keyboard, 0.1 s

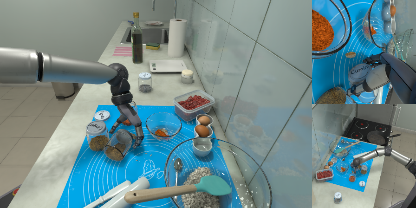R -91 436 417, -40 86 -31, 90 31 -30, 76, tips 13 -5 104, 18 84 105, 3 84 105, -10 84 102. Camera 472, 2 59 81, 100 -3 0

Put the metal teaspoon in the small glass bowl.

> x1 thumb 0 3 0 index 0 -2 0 middle 0 -2 0 ring 0 -2 0
